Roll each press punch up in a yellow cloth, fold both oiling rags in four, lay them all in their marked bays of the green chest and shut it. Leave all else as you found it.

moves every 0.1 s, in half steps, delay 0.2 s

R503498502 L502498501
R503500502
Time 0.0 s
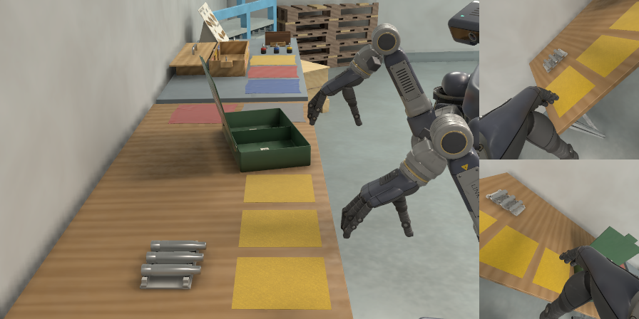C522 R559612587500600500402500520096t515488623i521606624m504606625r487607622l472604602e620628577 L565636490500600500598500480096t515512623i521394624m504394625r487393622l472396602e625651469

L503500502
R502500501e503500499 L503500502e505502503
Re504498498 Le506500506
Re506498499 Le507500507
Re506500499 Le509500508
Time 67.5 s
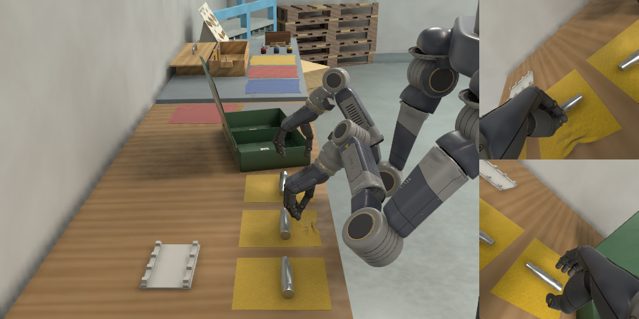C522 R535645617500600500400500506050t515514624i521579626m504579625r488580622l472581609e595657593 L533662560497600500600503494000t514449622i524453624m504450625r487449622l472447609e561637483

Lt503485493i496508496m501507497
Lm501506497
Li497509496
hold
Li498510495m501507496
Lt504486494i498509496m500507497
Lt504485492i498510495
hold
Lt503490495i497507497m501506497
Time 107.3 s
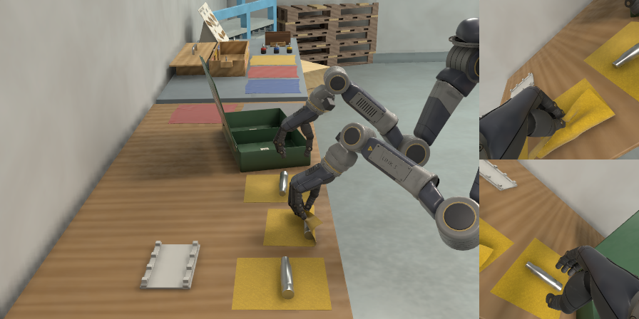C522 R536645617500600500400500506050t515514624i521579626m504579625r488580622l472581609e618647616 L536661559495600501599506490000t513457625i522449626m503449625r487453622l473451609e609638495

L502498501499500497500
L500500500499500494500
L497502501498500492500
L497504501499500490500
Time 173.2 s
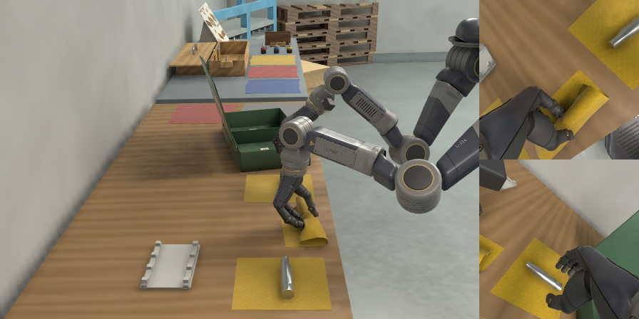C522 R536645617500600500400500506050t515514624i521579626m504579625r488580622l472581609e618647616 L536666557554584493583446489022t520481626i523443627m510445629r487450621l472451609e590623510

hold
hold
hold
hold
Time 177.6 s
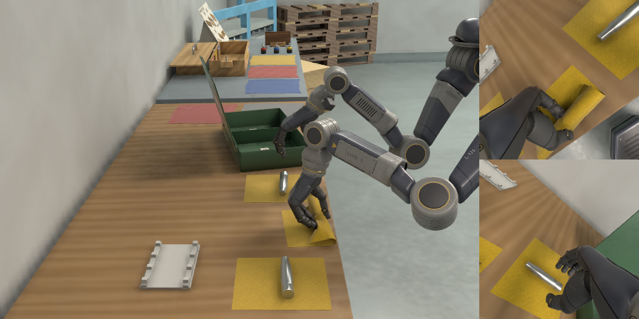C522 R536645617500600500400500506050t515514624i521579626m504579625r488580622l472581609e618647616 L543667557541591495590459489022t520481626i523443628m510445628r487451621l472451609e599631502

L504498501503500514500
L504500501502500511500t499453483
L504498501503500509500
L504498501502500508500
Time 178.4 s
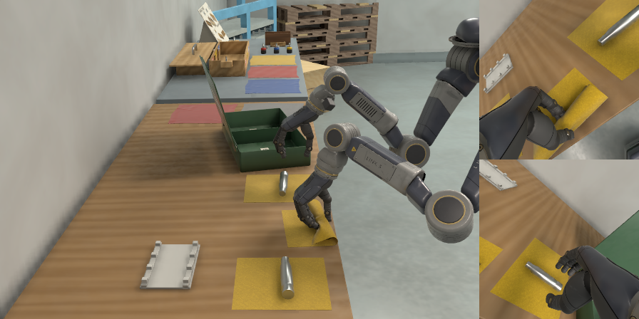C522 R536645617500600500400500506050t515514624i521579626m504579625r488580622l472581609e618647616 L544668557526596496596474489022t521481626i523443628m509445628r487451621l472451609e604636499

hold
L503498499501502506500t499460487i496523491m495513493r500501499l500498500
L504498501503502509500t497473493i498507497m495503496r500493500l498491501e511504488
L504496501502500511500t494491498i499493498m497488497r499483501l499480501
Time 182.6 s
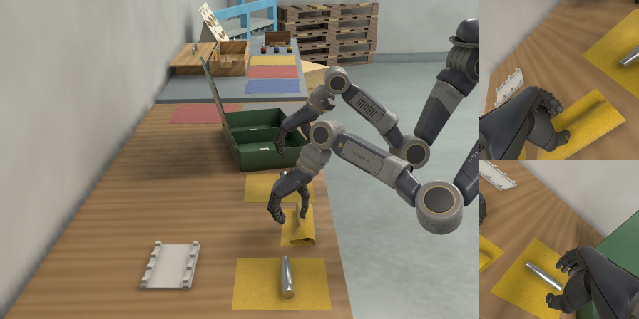C522 R536645617500600500400500506050t515514624i521579626m504579625r488580622l472581609e618647616 L529664559514599498598486488035t515478624i521428626m504427625r488427622l472425609e599631501

L510492499
L514490500t499500500e503496492
L520492499t498499499
L523498498
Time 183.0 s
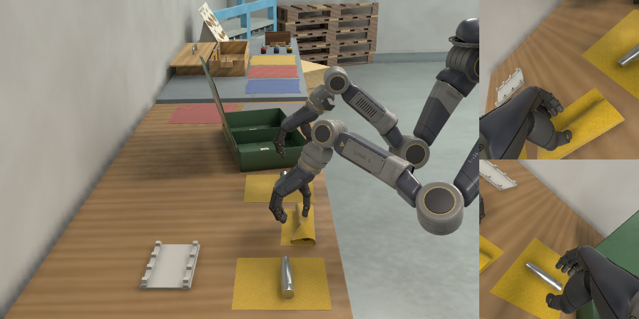C522 R536645617500600500400500506050t515514624i521579626m504579625r488580622l472581609e618647616 L530663559514599498598486488037t517480625i521428626m504427625r488427622l472425609e600631500

L523502498
L517508499
L510516499
L504520501
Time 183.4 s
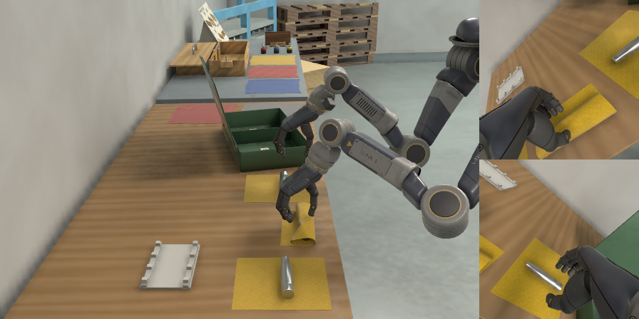C522 R536645617500600500400500506050t515514624i521579626m504579625r488580622l472581609e618647616 L535663559514599498598486488036t516478624i521428626m504427625r488427622l472425609e602633499

L498518499
L492510502
L486500503
L482494502
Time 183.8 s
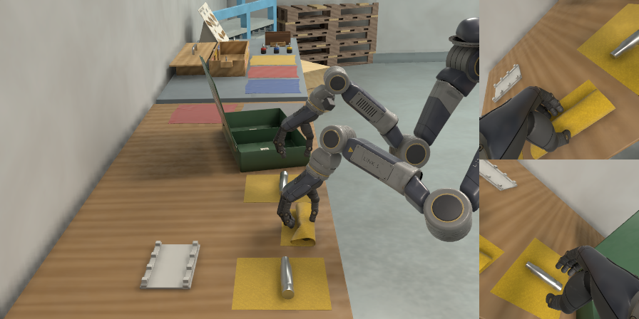C522 R536645617500600500400500506050t515514624i521579626m504579625r488580622l472581609e618647616 L534667559514599498598486488036t515479624i521428626m504427625r488427622l472425609e603635499

L482492502
L479492503
L479492503
L481494504
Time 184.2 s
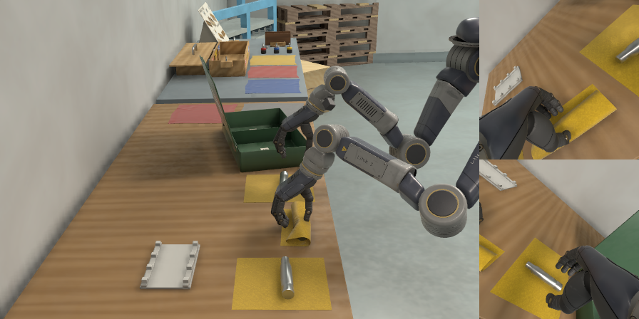C522 R536645617500600500400500506050t515514624i521579626m504579625r488580622l472581609e618647616 L529666559514599498598486488038t515480624i521428626m504427625r488427622l472425609e600632501

L482496502
L480496501
L479496503
L479498503t499497500e487484506
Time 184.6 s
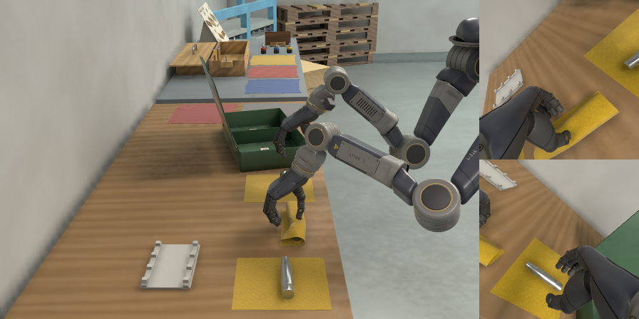C522 R536645617500600500400500506050t515514624i521579626m504579625r488580622l472581609e618647616 L525665559514599498598486488038t515480624i521428626m504427625r488427622l472425609e597630503

L482502502
L484502502
L486504503
L489506502t501496500
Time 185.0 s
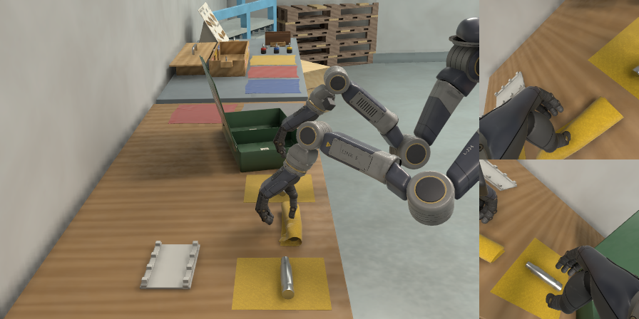C522 R536645617500600500400500506050t515514624i521579626m504579625r488580622l472581609e618647616 L520664560514599498598486488038t514480624i521428626m504427625r488427622l472425609e595627504

L492506502
L496506502t503497500
L499506502t503497500
hold
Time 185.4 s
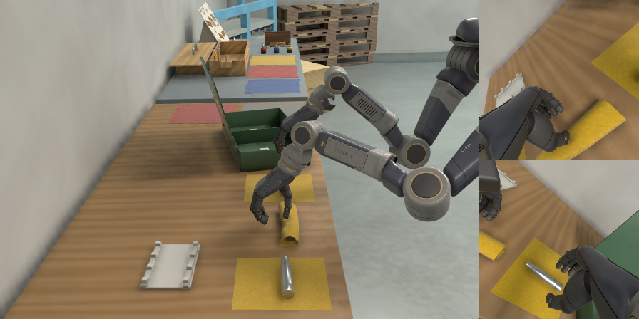C522 R536645617500600500400500506050t515514624i521579626m504579625r488580622l472581609e618647616 L517664560514599498598486488037t513479624i521428626m504427625r488427622l472425609e593626506

L502506501t503497500
hold
Lt503497500
Lt503497500
hold
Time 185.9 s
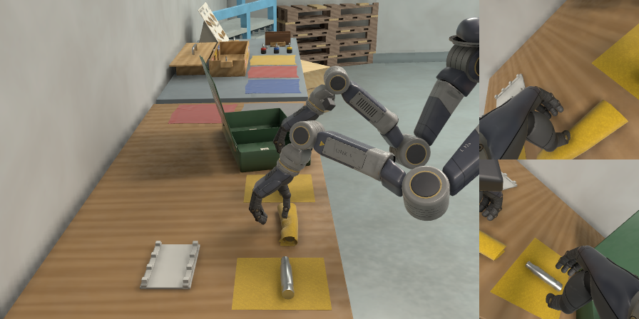C522 R536645617500600500400500506050t515514624i521579626m504579625r488580622l472581609e618647616 L517664560514599498598486488036t514479624i521428626m504427625r488427622l472425609e593625506

Lt503497500
hold
L504504501t503498500
L504502501
L506498502
L506494502
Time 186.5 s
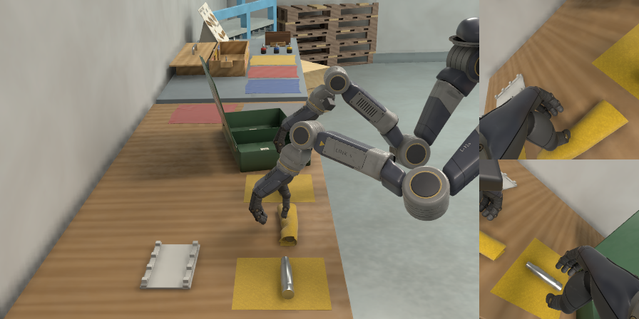C522 R536645617500600500400500506050t515514624i521579626m504579625r488580622l472581609e618647616 L517664560514599498598486488035t516477625i521428626m504427625r488427622l472425609e593625506

L504488501t500501500
L506484499t498502500
L504488501
hold
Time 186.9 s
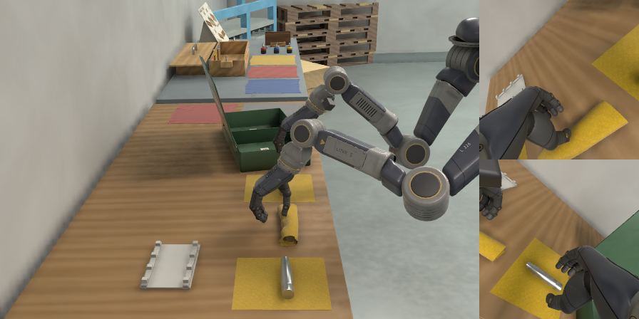C522 R536645617500600500400500506050t515514624i521579626m504579625r488580622l472581609e618647616 L518662560514599498598486488035t517477625i521428626m504427625r488427622l472425609e593625505

hold
hold
hold
L508488484t500503500i500497500m500498500r500497500l500498500
L516478465t500511500i500489500m500489500r500489500l500491500
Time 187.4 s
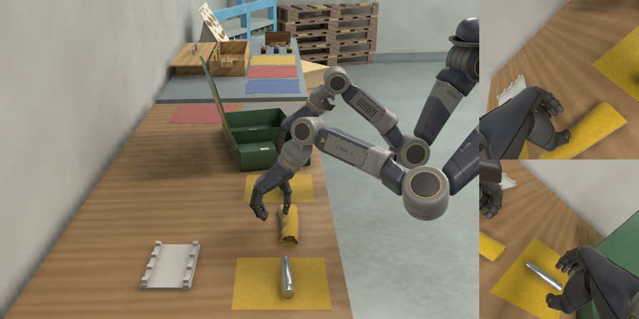C522 R536645617500600500400500506050t515514624i521579626m504579625r488580622l472581609e618647616 L518661560514599498598486488036t515478625i521428626m504427625r488427622l472425609e593625505

L523472451t500519500i500481499m500483500r500482500l500482498
L528474440t500524500i500479500m500477500r500480500l500479495
L532482430499498502500i500485500r500485499e533510450
L533492426499498504500i500492500r500491499e543516447
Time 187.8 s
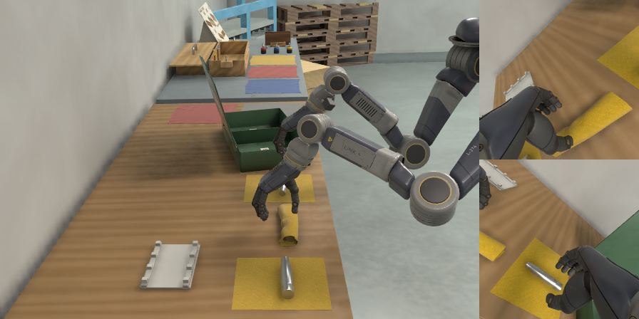C522 R536645617500600500400500506050t515514624i521579626m504579625r488580622l472581609e618647616 L522656550513599499598487488073t515497625i521409626m504410626r487409622l472407607e597627498

L536500425499496504500r500496500e551522452
L537504424501496503500e554524459
L537504424501496503500e556524463
L536504425501498503500e558524467
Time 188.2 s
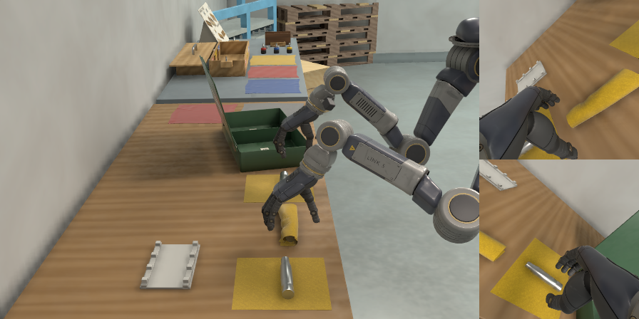C522 R536645617500600500400500506050t515514624i521579626m504579625r488580622l472581609e618647616 L529656533510599499599490491090t515506625i521401626m504401625r487400622l472401605e609631487

L536504425499498504500e558522471
L536504425499496504500e559520477
L533506429501496503500e557518483
L530512433501496503500e554518488
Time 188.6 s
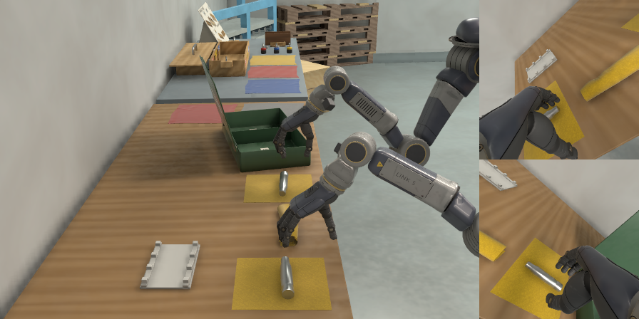C522 R536645617500600500400500506050t515514624i521579626m504579625r488580622l472581609e618647616 L537657516506600500600494493090t515506625i521401626m504401625r487400622l472401605e622637481

L523522443
L516528455
L508530467
L506528477
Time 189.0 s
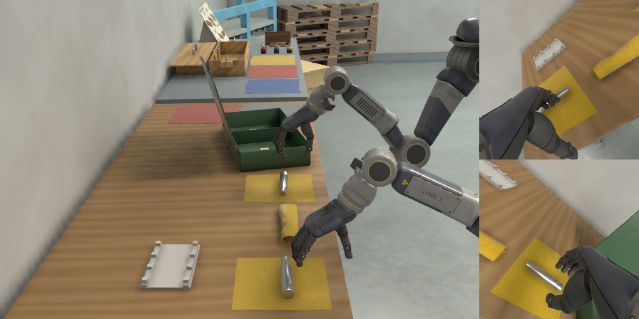C522 R536645617500600500400500506050t515514624i521579626m504579625r488580622l472581609e618647616 L541662503505600500600495495090t515506625i521401626m504401625r487400622l472401605e633641479

L504522483
L503514488
L503506495
hold
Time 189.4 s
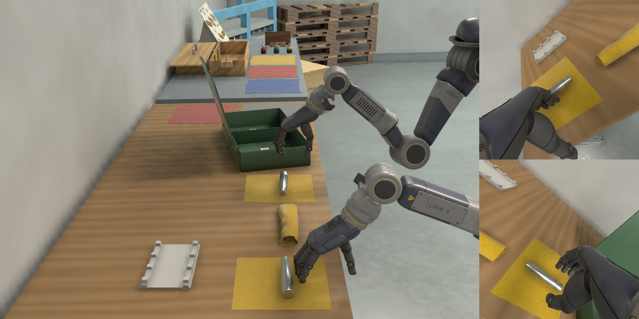C522 R536645617500600500400500506050t515514624i521579626m504579625r488580622l472581609e618647616 L542667499505600500600495495090t515506625i521401626m504401625r487400622l472401605e636643480

hold
hold
hold
L501498503
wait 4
L502500501
L501504503
L501506503
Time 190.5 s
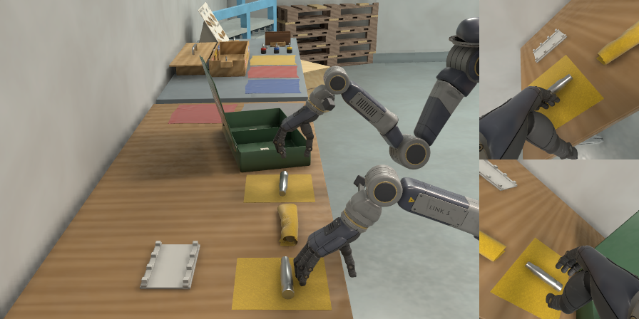C522 R536645617500600500400500506050t515514624i521579626m504579625r488580622l472581609e618647616 L542667499505600500600495495090t515506625i521401626m504401625r487400622l472401605e636643480

L503506502
L503506502
L502506501
L502506501
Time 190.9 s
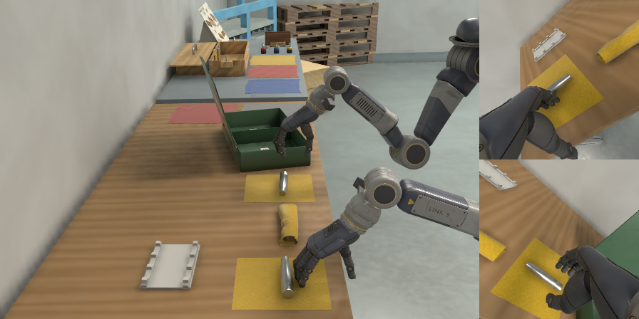C522 R536645617500600500400500506050t515514624i521579626m504579625r488580622l472581609e618647616 L542669499505600500600495495090t515506625i521401626m504401625r487400622l472401605e636643481

L503508502
hold
hold
L506506502m500499501
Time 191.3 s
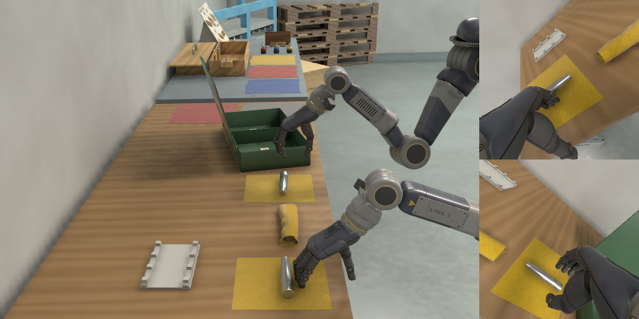C522 R536645617500600500400500506050t515514624i521579626m504579625r488580622l472581609e618647616 L541669499504600500600496495090t515506625i521401626m504401625r487400622l472401605e637644481

L512506501
L516506501i501500499
L519506501
L526506501m500504501e516504498
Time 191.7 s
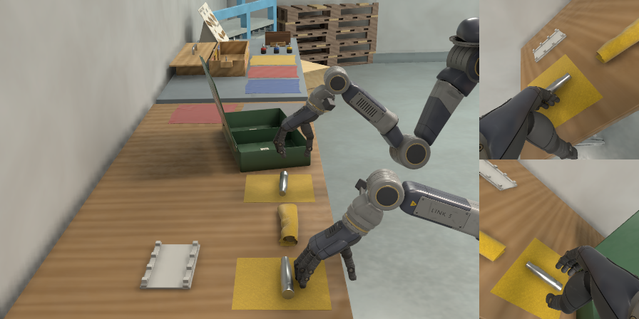C522 R536645617500600500400500506050t515514624i521579626m504579625r488580622l472581609e618647616 L543669499504600500600496495092t515506625i521401626m504398625r487400622l472401605e638645482

L532506500m500506501
L532506500i499500501m500508501
L532506500m500510501
L532506500m500510501
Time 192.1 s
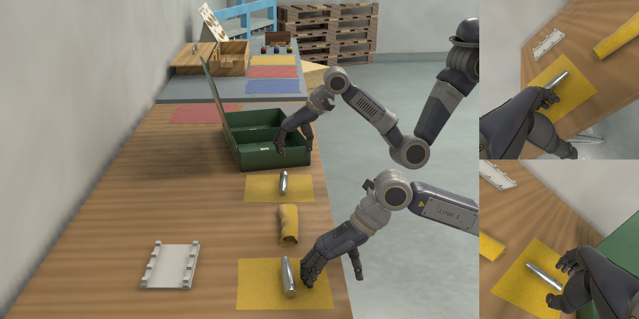C522 R536645617500600500400500506050t515514624i521579626m504579625r488580622l472581609e618647616 L547669499503600500600497495094t515506625i522401625m504395625r487400622l472401605e643646482

L532506500i500501500m500511501
L529506500m500511501
L524506499
L522506500m500509501
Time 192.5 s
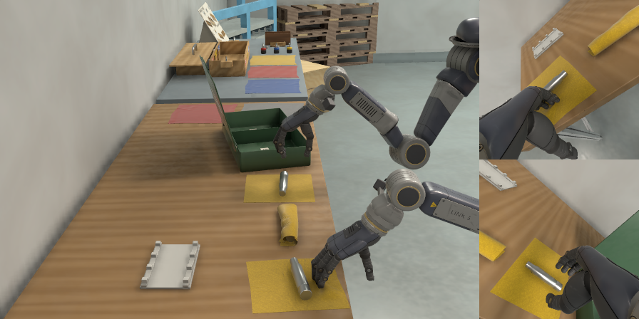C522 R536645617500600500400500506050t515514624i521579626m504579625r488580622l472581609e618647616 L553669498503600500600497495092t515506625i521401626m504398625r487400622l472401605e648649485

L519506501
L514506500
L512506501
hold
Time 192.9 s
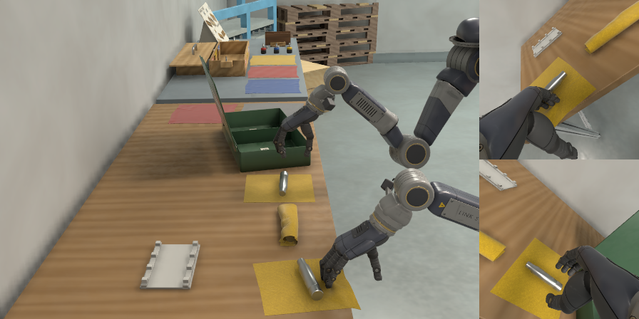C522 R536645617500600500400500506050t515514624i521579626m504579625r488580622l472581609e618647616 L556669498503600500600497495090t515506625i521401626m504401625r487400622l472401605e650650486

L507506500
Lm500507502
Li501500500
hold
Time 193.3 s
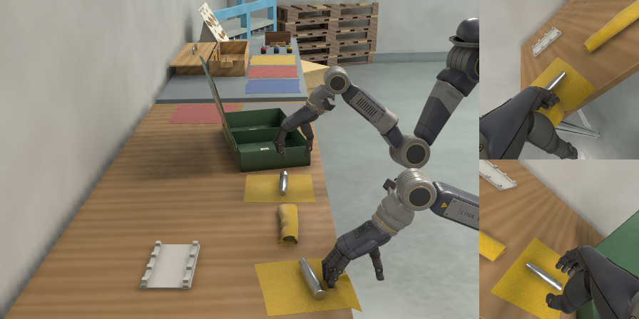C522 R536645617500600500400500506050t515514624i521579626m504579625r488580622l472581609e618647616 L557669498503600500600497495090t515506625i521401626m504401625r487400622l472401605e650650486

hold
L507508500
L510508499i499500500
L512508496
L513508494m500507500
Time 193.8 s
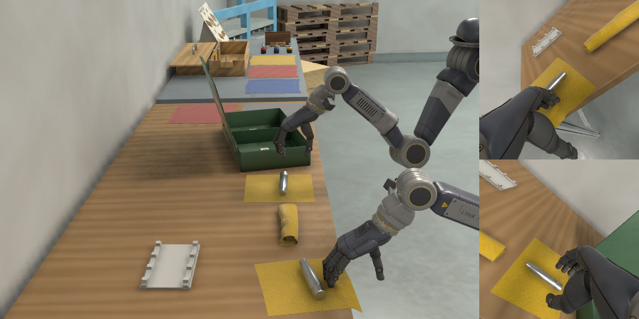C522 R536645617500600500400500506050t515514624i521579626m504579625r488580622l472581609e618647616 L557669498503600500600497495090t515506625i522401626m504401626r487400622l472401605e651650486

L513508494
L512508496501500496500
L511506498
hold
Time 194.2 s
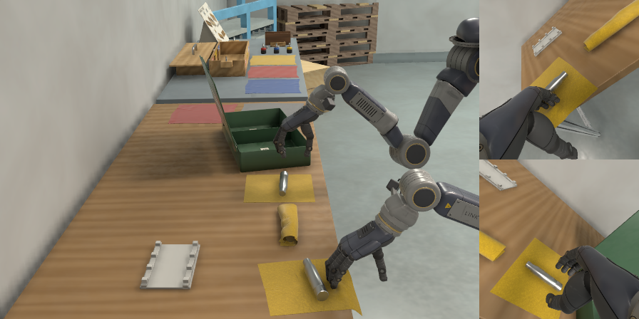C522 R536645617500600500400500506050t515514624i521579626m504579625r488580622l472581609e618647616 L558669497503600500600497494090t515506625i521401626m504402625r487400622l472401605e652651487

L507506500
hold
Lm499505501
hold
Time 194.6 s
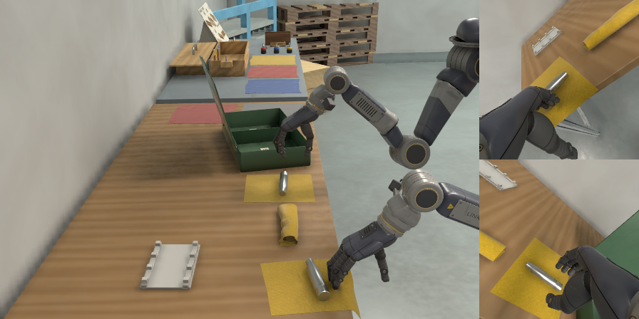C522 R536645617500600500400500506050t515514624i521579626m504579625r488580622l472581609e618647616 L559669497503600500600497494090t515506625i521401626m504402625r487400622l472401605e653651487

hold
L506504499
L506502499
L504498501
L504492501
L503486499m500503500e492488483
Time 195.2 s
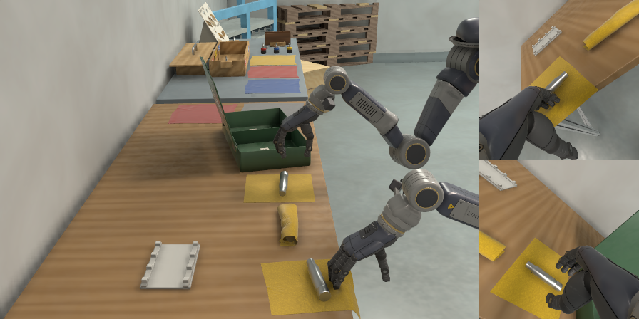C522 R536645617500600500400500506050t515514624i521579626m504579625r488580622l472581609e618647616 L559669497504600500600496494090t515506625i521401626m504402626r487400622l472401605e652651487

L502482501m500498500
Lm501495499
L502494504
hold
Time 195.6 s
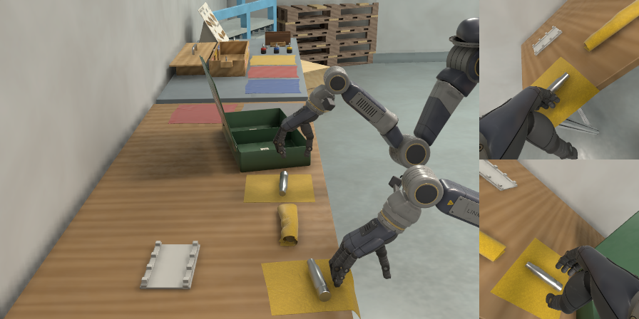C522 R536645616500600500400500506050t515514624i521579626m504579625r488580622l472581609e618647616 L560666496505600500600495495088t515506625i521401626m503405626r487400622l472401605e651649484

L502498501m500499500
hold
hold
L503496502500498507500t500494500i500506500m500507500r500506500l500517504
L504494501499498516500t500489500i500511500m500512500r500511500
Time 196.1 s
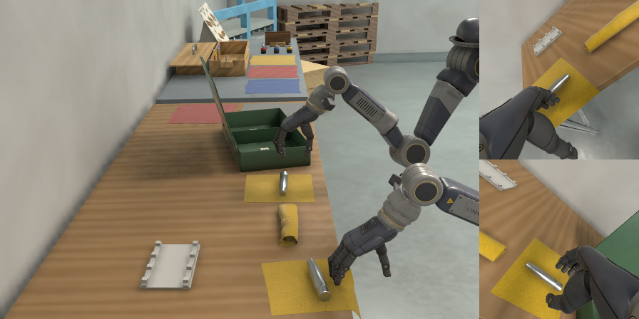C522 R536645617500600500400500506050t515514624i521579626m504579625r488580622l472581609e618647616 L559666496505600500600495495090t515506625i521401626m504401625r487400622l472401605e651649484

L506494502500496522500t500489500i500511500m500512500r500511500l500513503
L508494503501496527500t500490500i500510500m500512500r500511500l500506501
L506498502502496530500t500490500i500511500m500511500r500512500e538542595
L505502503502496530500t500490500i500509500m500505500r500506500e523544631
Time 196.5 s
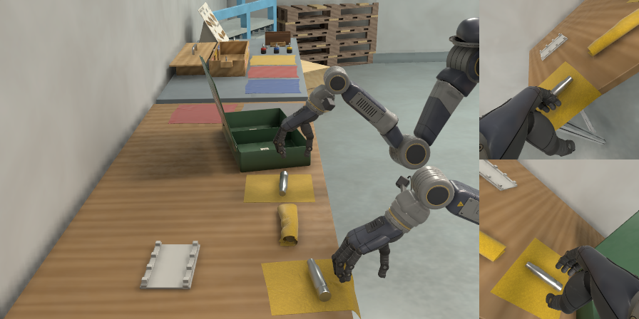C522 R536645617500600500400500506050t515514624i521579626m504579625r488580622l472581609e618647616 L560665497489599500599511497064t515494625i521414626m504415625r487413622l472418609e659655494

L504504505500496529500i500504500m500504500r500505500e497538666
L501504506497498529500t500497500i500502500
L501510506499498531500i500503500
L504514505499496531500i500501500e466480644
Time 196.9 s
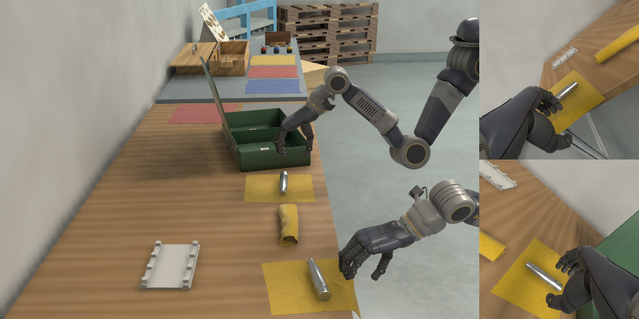C522 R536645617500600500400500506050t515514624i521579626m504579625r488580622l472581609e618647616 L559666497467594500594533500047t515484625i521422626m504422625r487422622l472420609e659662529

L506518506499496531500t500499500e487476599
L504516505499498531500e500478568
L503516502500498529500e507482543
L503516502498498528500e513488528
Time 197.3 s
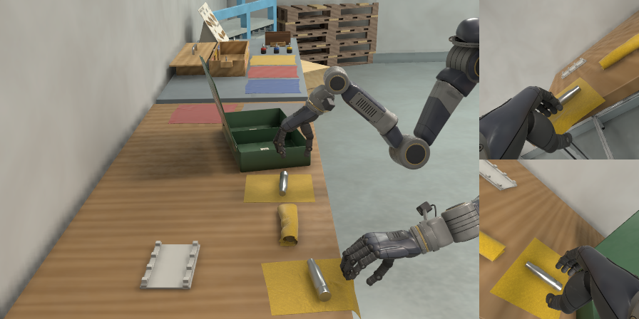C522 R536645617500600500400500506050t515514624i521579626m504579625r488580622l472581609e618647616 L559669498446584499584554502046t515484625i521423626m504423625r487422622l472420609e654658554

L502514501499498526500e517494514
L502512501499498523500e518498505
L502510501499498519500e514500500
L502508501499498516500e510500499
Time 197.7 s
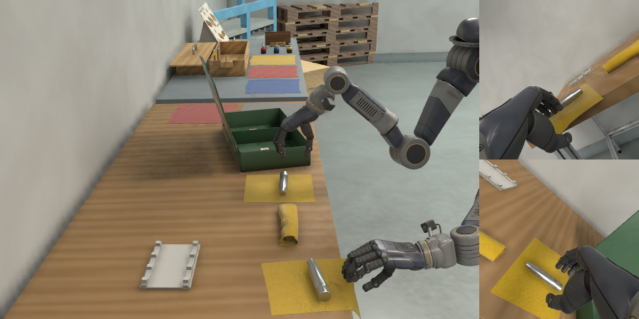C522 R536645617500600500400500506050t515514624i521579626m504579625r488580622l472581609e618647616 L558672498430572497572570503045t515483625i521423626m504423625r487422622l472420609e658656558

L500506500499498512500
L500504500499500509500
hold
hold
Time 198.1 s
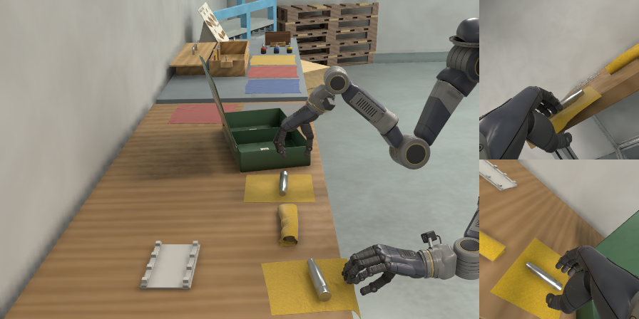C522 R536645617500600500400500506050t515514624i521579626m504579625r488580622l472581609e618647616 L558673498424565496565576503045t515483625i521423626m504423625r487422622l472420609e659656559

L500500500
L497500501
L492500502
L487500501
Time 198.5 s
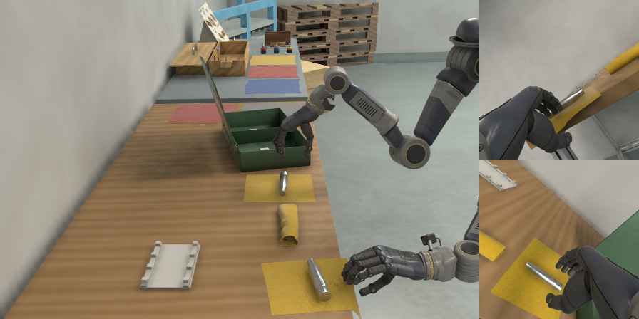C522 R536645617500600500400500506050t515514624i521579626m504579625r488580622l472581609e618647616 L557673498424564496564576503045t515483625i521423626m504423625r487422622l472420609e659656558

L486502500
L484502499
L483500501
L484496499
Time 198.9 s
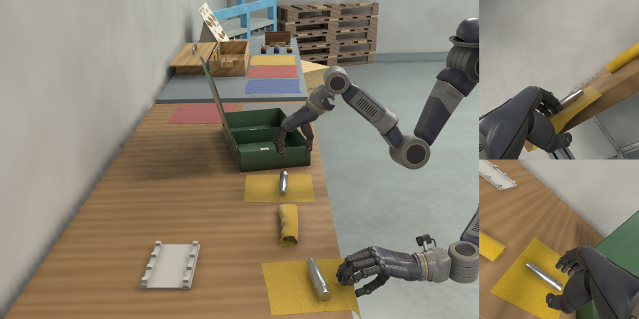C522 R536645617500600500400500506050t515514624i521579626m504579625r488580622l472581609e618647616 L554674498424564496564576503045t515483625i521423626m504423625r487422622l472420609e659657555

L488488499
L497480501
L502478501
L502480501
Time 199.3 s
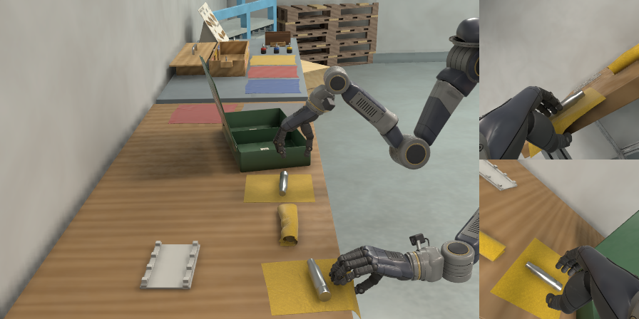C522 R536645617500600500400500506050t515514624i521579626m504579625r488580622l472581609e618647616 L551672497424565496564576503045t515483625i521423626m504423625r487422622l472420609e659658553

L502482501
L502482501
L502486501
L502488501
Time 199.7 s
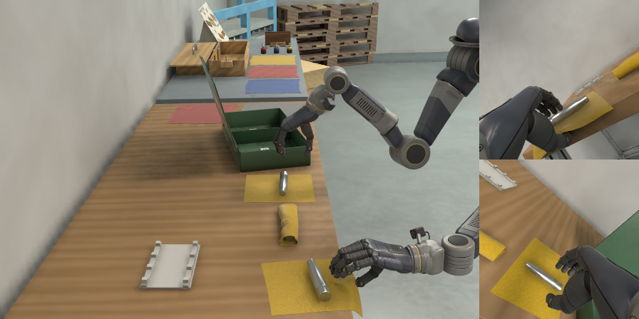C522 R536645617500600500400500506050t515514624i521579626m504579625r488580622l472581609e618647616 L551668498424565496564576503045t515483625i521423626m504423625r487422622l472420609e660658553

L503490499
L503494499
hold
L502498501
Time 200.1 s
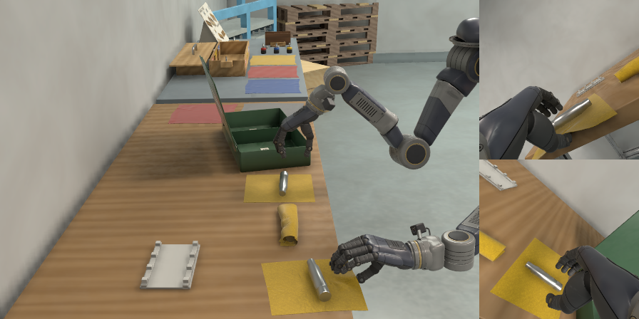C522 R536645617500600500400500506050t515514624i521579626m504579625r488580622l472581609e618647616 L551666497424564496564576503045t515483625i521423626m504423625r487422622l472420609e660658552

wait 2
L506502502t500495500i500505500m500504500r500505500l500504500
L510506499i500506500m500505500
L512508501t500494500i500506500m500505500r500506500l500504500
L512508501t499495500i500506500m500505500r500506500l500505500
L513508502t499495500i500506500m500505500r500506500l500505500
